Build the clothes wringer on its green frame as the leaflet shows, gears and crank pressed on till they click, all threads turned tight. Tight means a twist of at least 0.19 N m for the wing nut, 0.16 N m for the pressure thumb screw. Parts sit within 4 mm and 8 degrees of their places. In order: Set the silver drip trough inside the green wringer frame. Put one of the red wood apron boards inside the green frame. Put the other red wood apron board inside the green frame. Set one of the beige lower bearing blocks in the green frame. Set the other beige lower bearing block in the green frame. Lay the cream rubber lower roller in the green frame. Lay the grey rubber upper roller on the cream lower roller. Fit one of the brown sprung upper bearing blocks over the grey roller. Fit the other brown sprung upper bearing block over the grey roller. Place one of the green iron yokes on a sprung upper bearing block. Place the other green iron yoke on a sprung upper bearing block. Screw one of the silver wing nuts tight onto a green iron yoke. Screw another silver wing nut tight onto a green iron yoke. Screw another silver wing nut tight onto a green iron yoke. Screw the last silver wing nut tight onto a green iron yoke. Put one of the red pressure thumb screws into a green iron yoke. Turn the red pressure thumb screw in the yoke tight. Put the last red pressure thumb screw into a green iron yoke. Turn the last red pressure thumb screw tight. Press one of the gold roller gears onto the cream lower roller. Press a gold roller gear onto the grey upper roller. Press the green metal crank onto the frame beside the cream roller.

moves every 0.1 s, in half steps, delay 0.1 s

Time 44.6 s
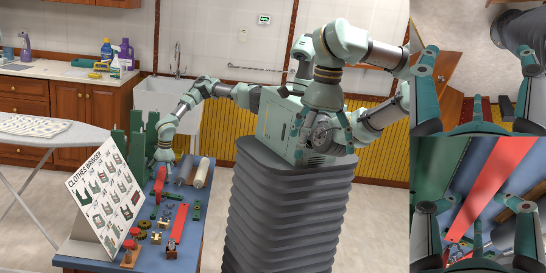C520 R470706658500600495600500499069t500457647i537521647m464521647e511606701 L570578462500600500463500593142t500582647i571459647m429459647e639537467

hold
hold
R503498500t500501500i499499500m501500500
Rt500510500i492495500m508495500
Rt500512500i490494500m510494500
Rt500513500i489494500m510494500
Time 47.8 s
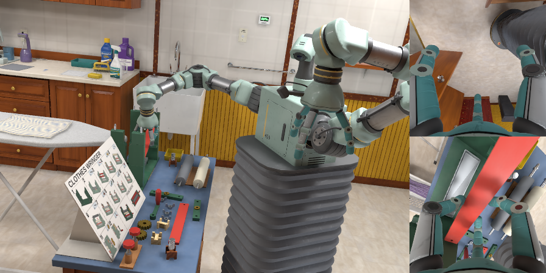C520 R448666672504595530599499489046t500466647i525516646m475516646e502592693 L570578462500600500463500593142t500582647i571459647m429459647e639537467

R399512511491498506500
R429524511481498506500
R457534511471498506500
R481546513461500507500
R494548513458500507500
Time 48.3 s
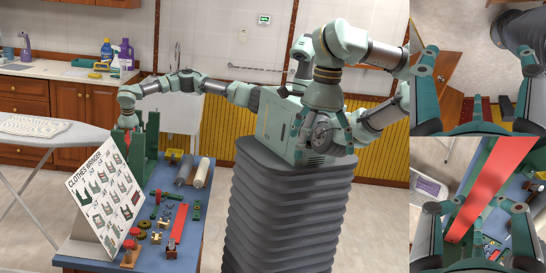C520 R427671674501598521600501491046t500466647i525515646m475516646e492596682 L570578462500600500463500593142t500582647i571459647m429459647e639537467

R500534510469500505500
R502516504
hold
R502496497499500502500
hold
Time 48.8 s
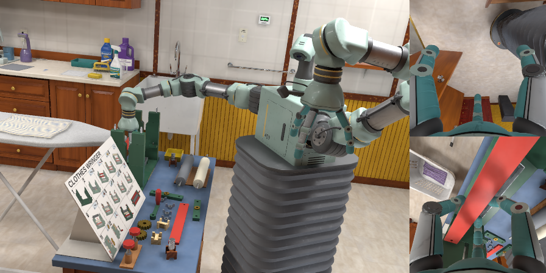C520 R426678675499600502600501491046t500466647i525516646m475516646e494601685 L570578463500600500463500593142t500582647i571459647m429459647e639537467

hold
R504496501
hold
R504498501
R504502501502502501500
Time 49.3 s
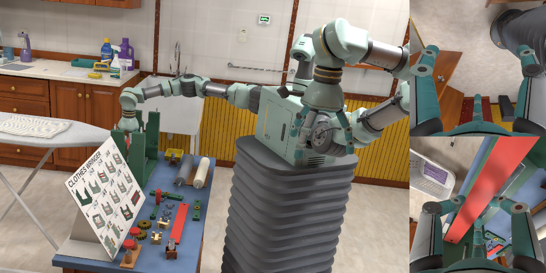C520 R426678675498600501600502491046t500466647i525516646m475516646e495601685 L570578463500600500463500593142t500582647i571459647m429459647e639537467

R504506501
R504510501
R503514500
R503520500
R503520500
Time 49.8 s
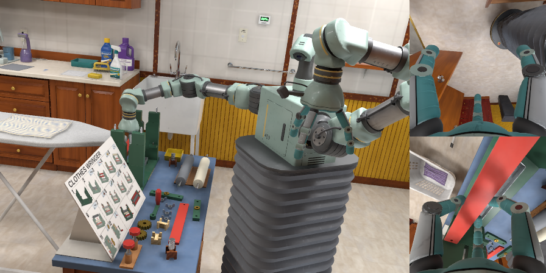C520 R426680675498600502599502490046t500466647i525516646m475516646e495602685 L570578462500600500463500593142t500582647i571459647m429459647e639537467

hold
hold
R503498500
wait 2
Rt500506498i500496499m501497499
Rt500501500i499500500m501500500
Rt500499500i501501500m499501500
Rt500497500i503501500m497501500
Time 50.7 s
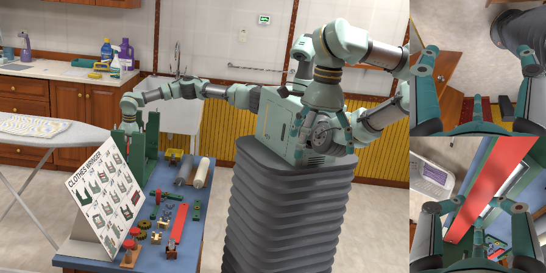C520 R426683675498600502599502490047t500465647i525516646m475517646e495603685 L570578463500600500463500593142t500582647i571459647m429459647e639537467

Rt500496500i504501500m496501500
Rt500493499i509504500m492503500
Rt500494499i510504500m491504500
hold
hold
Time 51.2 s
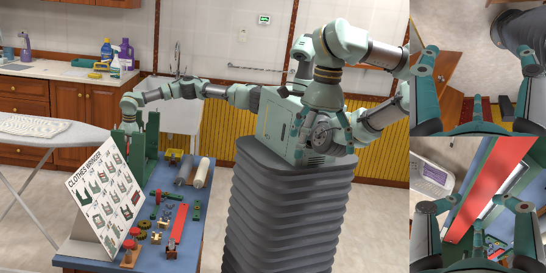C520 R426683675498600502599502490065t500457647i534520646m466520646e495603685 L570578463500600500463500593142t500582647i571459647m429459647e639537467

hold
R506486499
R511464495
R529452484
R556458466
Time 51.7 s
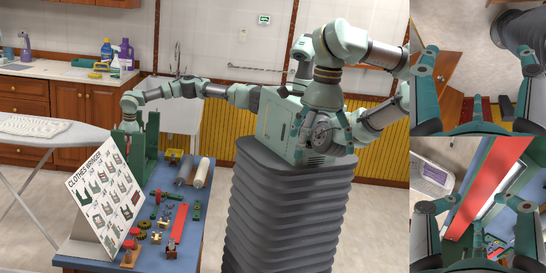C520 R427680675498600502599502490069t500457646i537521646m464521646e495603685 L570578463500600500463500593142t500582647i571459647m429459647e639537467

R590478446
R616496430498500499500
R632504418
R635508410
R633510403
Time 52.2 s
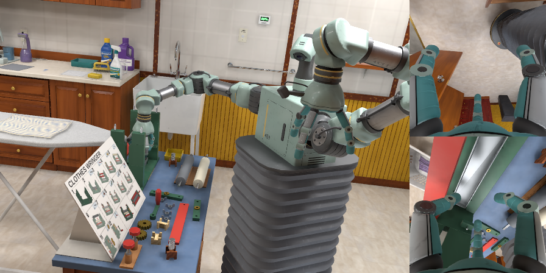C520 R447677662497600502599503490069t500457646i537521646m464521646e505599696 L571578463500600500463500593142t500582647i571459647m429459647e639537467

R625512397500500497500e505500506
R615514390
R602514384498500496500
R593516377
R583516370
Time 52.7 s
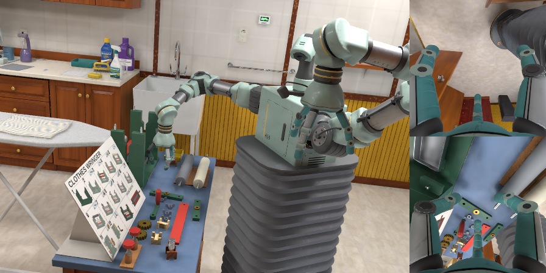C520 R472680639498600502599502490069t500457646i537521646m464521646e507600698 L570578462500600500463500593142t500582647i571459647m429459647e639537467

R571520362
R562520355e412526386
R554522349
R549522346
R547522344498502499500
